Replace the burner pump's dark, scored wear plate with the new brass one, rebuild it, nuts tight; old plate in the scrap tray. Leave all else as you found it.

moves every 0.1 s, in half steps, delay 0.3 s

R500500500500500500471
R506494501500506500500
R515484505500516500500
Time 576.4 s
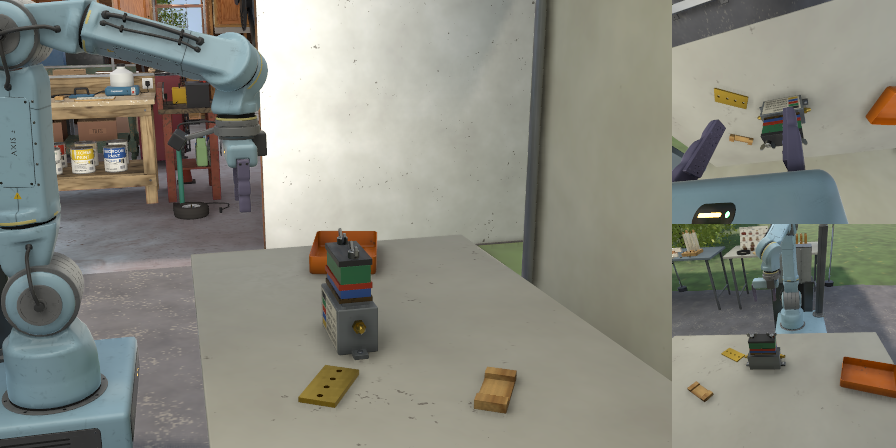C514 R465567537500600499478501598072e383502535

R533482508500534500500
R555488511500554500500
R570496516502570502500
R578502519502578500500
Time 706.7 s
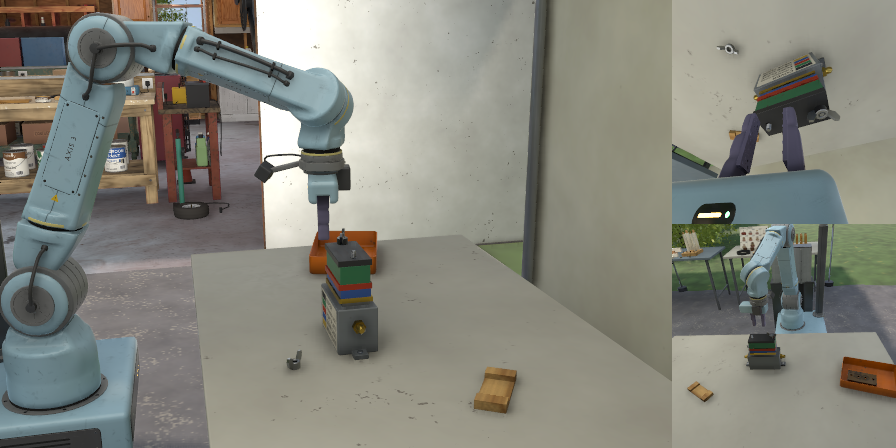C514 R496581532501600500505500600028e417508538

R483562446500586500500
R483574446500586500500
R484580451500580502500
R487586457500568502500
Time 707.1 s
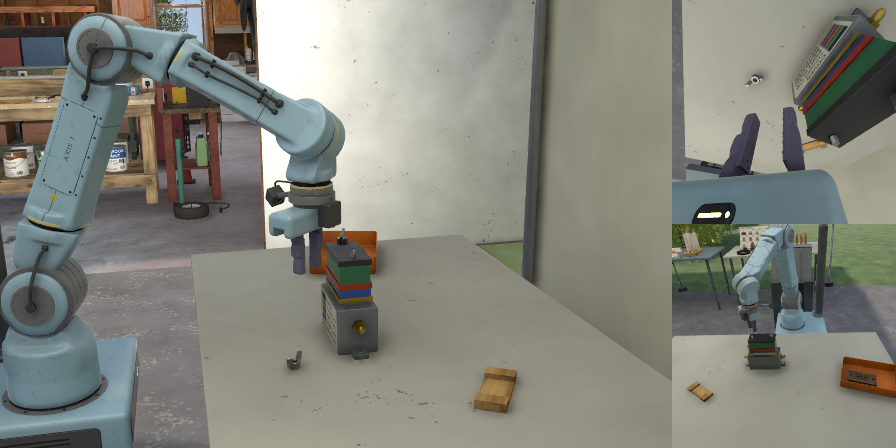C514 R493592520500600500565500576028e418508537

R491582470500548500500
R494564485500526500500
R499542494500512500500
R500520498
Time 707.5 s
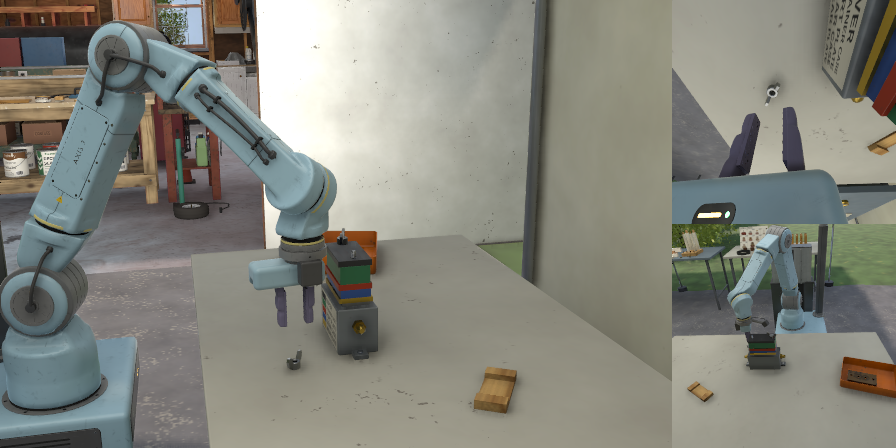C514 R489610510500600500595500530028e426511536

hold
hold
R500502500
R498514500
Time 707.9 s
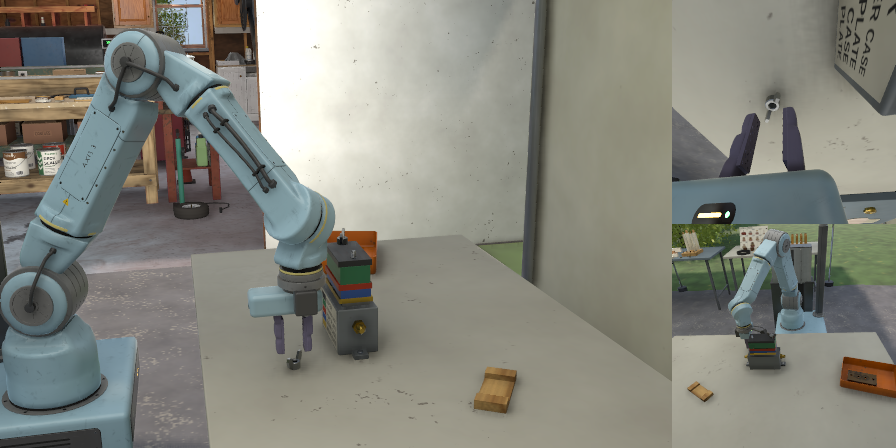C514 R489618509500600500598500522028e432514536

R498526500500502500500
R494528499
R490522498498502500500
R494512499
R498504500
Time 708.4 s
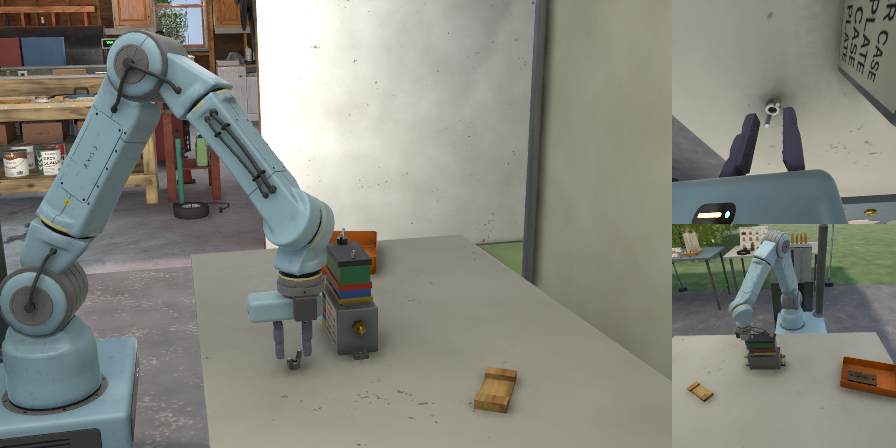C514 R489621509500600500598500521028e433515535

hold
R500498500500500500493
hold
R500500500
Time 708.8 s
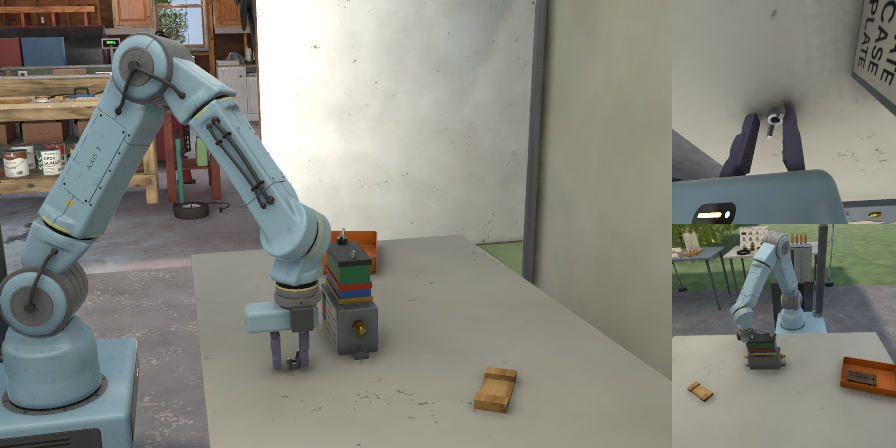C514 R487624509500600499598500520028e434516535

hold
R500500500500500500487
hold
hold
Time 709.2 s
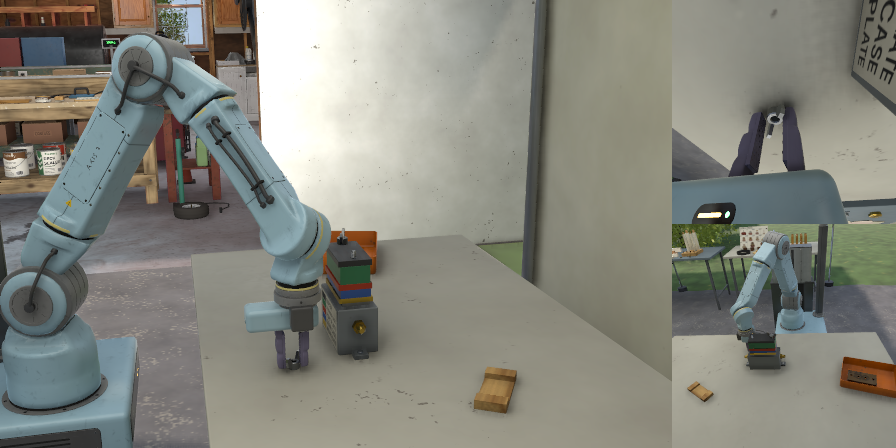C514 R487624509500600499598500520021e434516535

hold
hold
hold
R500486500
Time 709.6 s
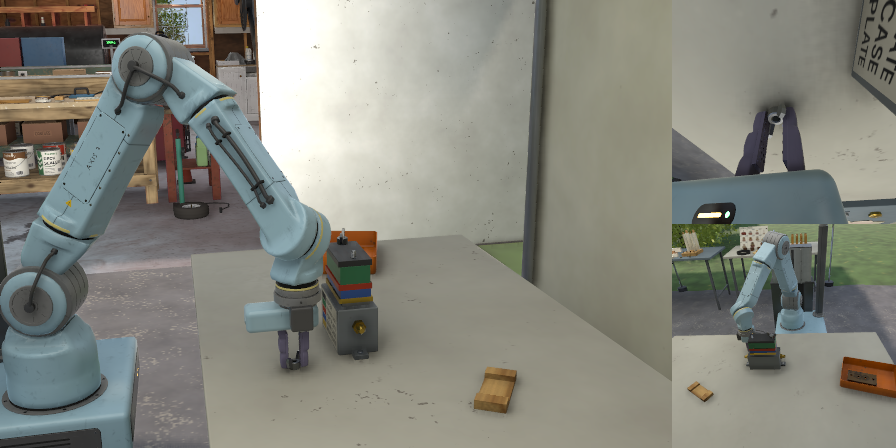C514 R487624509500600499598500520017e434516535

R500466500
R502442502
R505424505
R513414510
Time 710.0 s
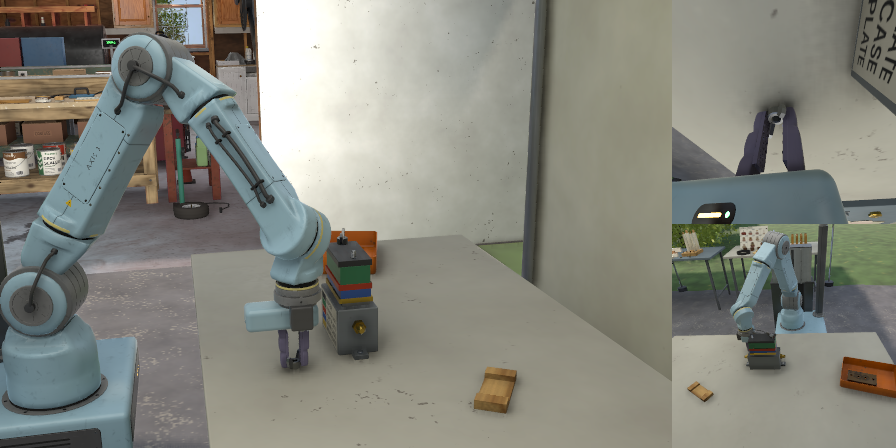C514 R488623509500600499598500520016e434515536

R518410513
R527412521
R534414528
R545422536502498500500
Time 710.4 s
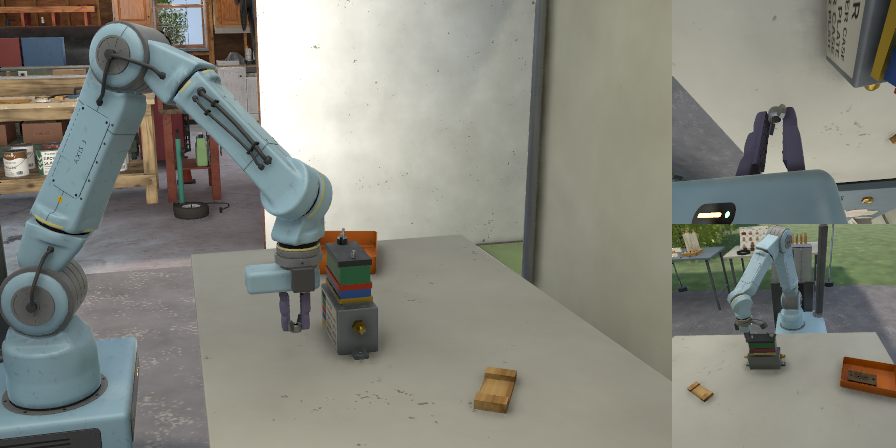C514 R489607510500600499598500520016e425511537

R552430541
R558444544
R557458546500498500500
R550486539
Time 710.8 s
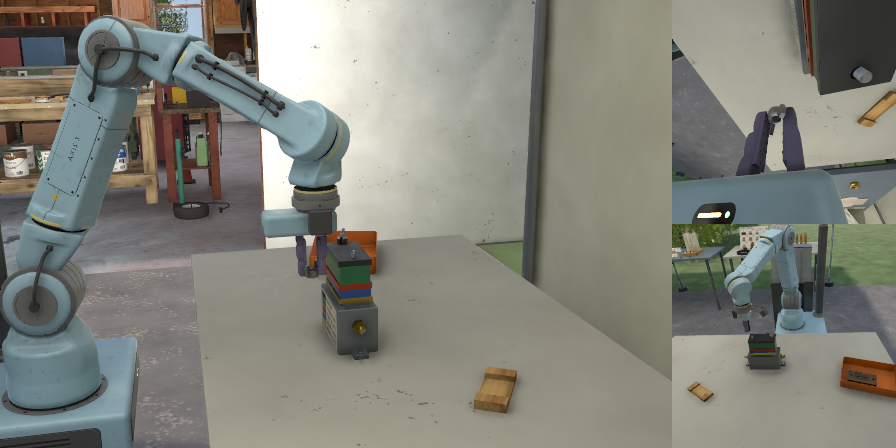C514 R496588516500600500598500521016e422510539

R536510528
R520520515
R505522505
R500514498
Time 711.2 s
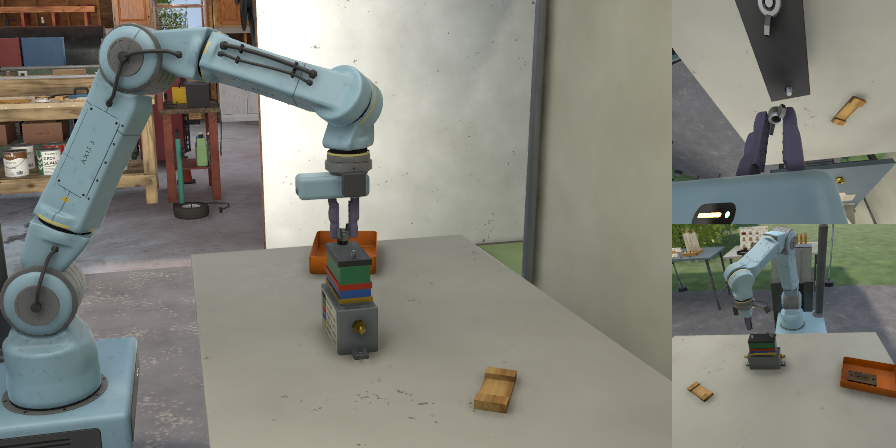C514 R508579525500600500598500522016e429513542

hold
hold
hold
R500502500
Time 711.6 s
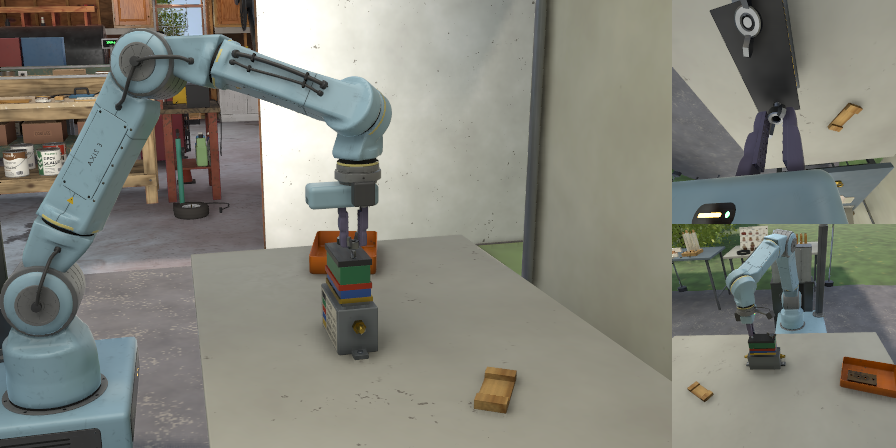C514 R510583527500600500598500522016e432514543

hold
R500504500
R500506500
R500508500
R500508500
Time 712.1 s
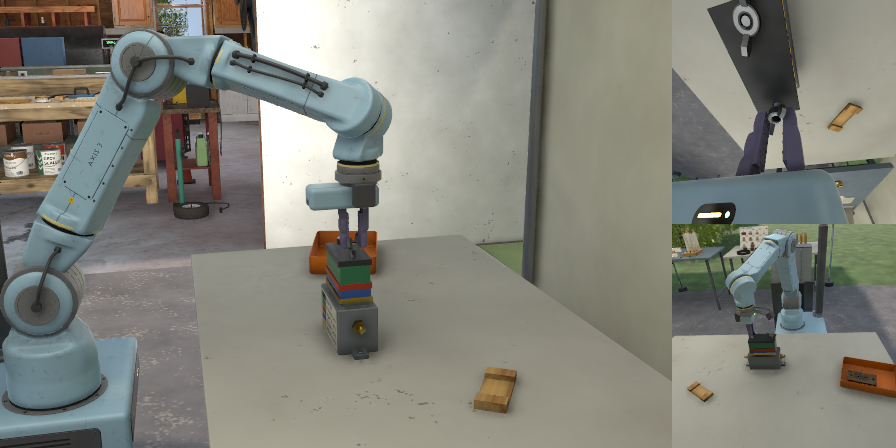C514 R511584527500600500598500522016e432514543

R500508500
R500508500
R500506500
hold
